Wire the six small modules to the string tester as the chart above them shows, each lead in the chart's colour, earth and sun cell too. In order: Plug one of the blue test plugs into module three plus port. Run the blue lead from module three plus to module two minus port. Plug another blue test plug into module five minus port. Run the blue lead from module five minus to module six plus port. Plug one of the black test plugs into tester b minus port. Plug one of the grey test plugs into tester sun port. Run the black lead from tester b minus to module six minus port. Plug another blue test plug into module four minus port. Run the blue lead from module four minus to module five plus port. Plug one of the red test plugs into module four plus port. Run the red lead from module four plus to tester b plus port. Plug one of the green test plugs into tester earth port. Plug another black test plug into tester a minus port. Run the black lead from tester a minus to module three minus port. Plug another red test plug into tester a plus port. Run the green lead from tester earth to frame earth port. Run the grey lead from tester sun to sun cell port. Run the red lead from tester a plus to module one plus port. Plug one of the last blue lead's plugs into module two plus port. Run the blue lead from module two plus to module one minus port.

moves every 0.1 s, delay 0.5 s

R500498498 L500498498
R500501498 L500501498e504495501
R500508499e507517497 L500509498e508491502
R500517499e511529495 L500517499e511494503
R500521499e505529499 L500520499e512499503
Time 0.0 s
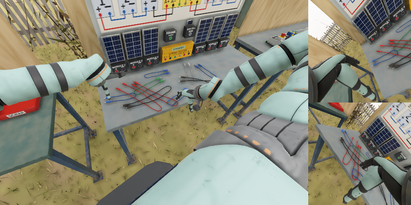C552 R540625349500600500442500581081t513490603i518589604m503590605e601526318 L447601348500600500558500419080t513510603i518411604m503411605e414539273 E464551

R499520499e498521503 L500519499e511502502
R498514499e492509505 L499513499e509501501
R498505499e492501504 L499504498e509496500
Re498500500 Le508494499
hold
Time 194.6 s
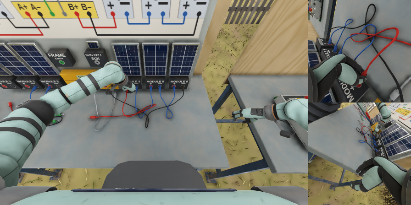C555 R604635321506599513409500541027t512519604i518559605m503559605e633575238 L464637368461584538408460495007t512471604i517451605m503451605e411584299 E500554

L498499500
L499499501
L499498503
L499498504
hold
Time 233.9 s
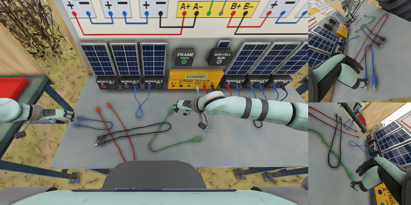C555 R533634333505598517414496552026t513520605i518558606m503559606e618573285 L398635320495599513409501458026t513480605i518441606m503441605e367555245 E500554

R502507499
hold
R501499499
hold
hold
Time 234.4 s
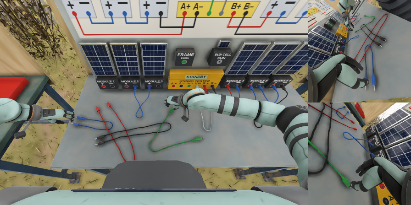C555 R525644345508598518418496557026t513520605i518558606m503559606e606582292 L398635320495599513409501458026t513480605i518441606m503441605e367555245 E500554

hold
R501505499
R502511498499500500500
R502513498
R501514499
R501513499
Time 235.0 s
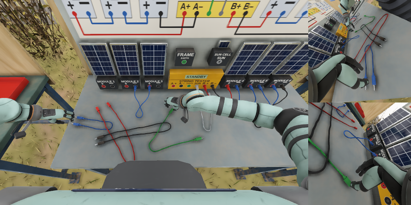C555 R525645345508598519418495557026t513520605i518558606m503559606e605584292 L398635320495599513409501458026t513480605i518441606m503441605e367555245 E500554

R501509499
R501506499
R501503499
hold
hold
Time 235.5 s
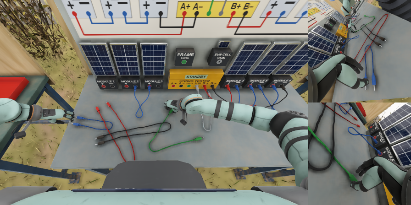C555 R525652345508598518418496557026t513520605i518558606m503559606e603587291 L398635320495599513409501458026t513480605i518441606m503441605e367555245 E500554

hold
Rt500505500i500494500m500494500
hold
Ri500494500m500494500
Rt501505500i500493500m500494500
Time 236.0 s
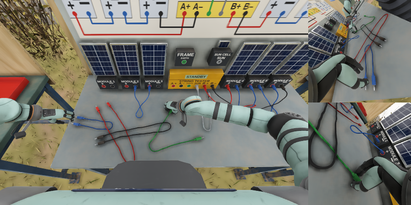C555 R525654345508598518418496557026t512520604i518558606m503559606e603589291 L398635320495599513409501458026t513480605i518441606m503441605e367555246 E500554

Rt501504500i500493499m500494499
Rt500504500i500492499m500494499
Rt500499500i500492499m500499499
Rt501505499i500496499m500498499
Rt501513496i499492497m500496498
Rt502521493i499489495m500494498
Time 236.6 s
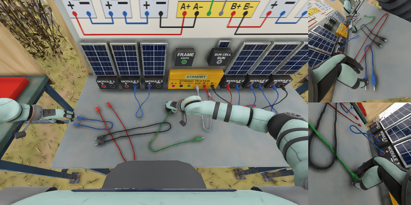C555 R525654345507598518418495557013t512526605i518552606m503551606e603589291 L398636320495599513409501458026t513480605i518441606m503441605e367555246 E500554

Rt502520492i499488494
Rt503520492i499487494m501493497
R501498499t503519493
R501494499
R501483499499499500500t502519493
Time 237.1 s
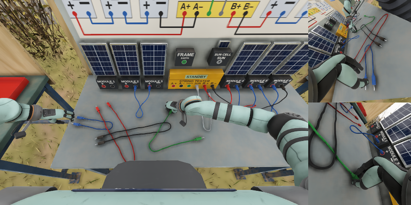C555 R525654345507598518418495557009t512526605i518548606m503548605e603589290 L398635320495599513409501458026t513480605i518441606m503441605e367555246 E500554

R502471499498497498500
R506463501497493496500
R511459503496489493500
R520462505495486490500
R530470509494483489500
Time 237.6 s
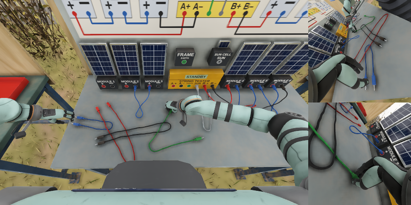C555 R525653345508598518418496557008t513527604i517548605m504548605e603588290 L398635320495599513409501458026t513480605i518441606m503441605e367555245 E500554

R536482515495482488500
R538494519496482487500
R536503522497483487500
R530511525497483487500
R521513526498485489500
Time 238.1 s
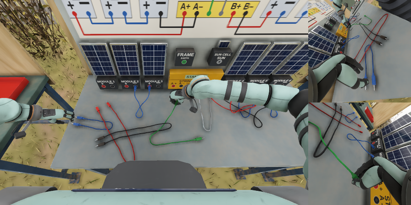C555 R532634347517598514409510540008t513527604i517548605m504548605e607569298 L398635320495599513409501458026t513480605i518441606m503441605e367555245 E500554

R511511524500488491500
R504507519501493494500
R501503512501497497500
R501499505
R501498501
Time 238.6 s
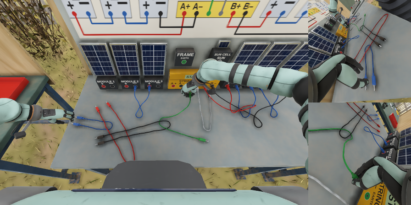C555 R551635359535592516406534508008t513527604i517548605m504548605e605560302 L398635320495599513409501458026t513480605i518441606m503441605e367555245 E500554

hold
hold
R501499499
R501499500501499500500
R500499501503497500500
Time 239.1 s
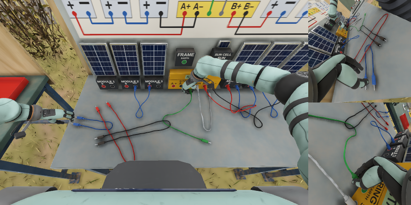C555 R553637367540590519409541499008t513527604i517548605m504548605e598563306 L398635320495599513409501458026t513480605i518441606m503441605e367555245 E500554

R499499501
R500499501501499500500
R501499502
R501499502
R501499502
R501499502
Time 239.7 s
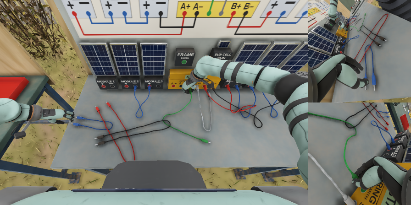C555 R553638367540589521409541498008t513527604i517548605m504548605e597564306 L398635320495599513409501458026t513480605i518441606m503441605e367555245 E500554

R501499502
R501498502
R501498502
R501499502
R501499503
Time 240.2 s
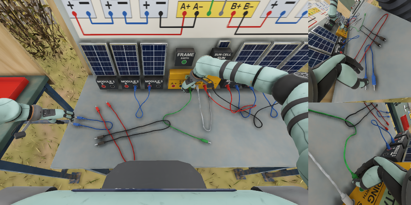C555 R552638369539589523409541498008t513527604i517548605m504548605e596564307 L398635320495599513409501458026t513480605i518441606m503441605e367555245 E500554

R501498505
hold
R501499502
hold
hold
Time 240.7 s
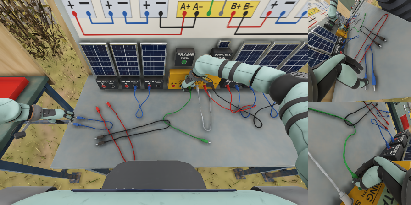C555 R552638371539589523409541498008t513527604i517548605m504548605e595565308 L398635320495599513409501458026t513480605i518441606m503441605e367555245 E500554

R501499501t500515495i500490497m500495498
R501499502t500505499i500497499m500498499
R501498503t500499500i499500500m500501500
R502498502t500499500i499501500m500501500
R503499497499502500500t499498500i500502500m500502500
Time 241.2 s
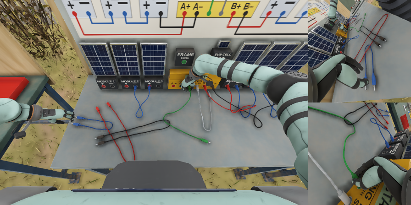C555 R552638372539589523409541497008t513527604i517548605m504548605e594565308 L398635320495599513409501458026t513480605i518441606m503441605e367555245 E500554

R503500491497503500500t499498500m500503500
R502499492t499496500i500504500m500504500
R502498496t500497500
Rt500499500
R500499498t500501500i500502500m500502500
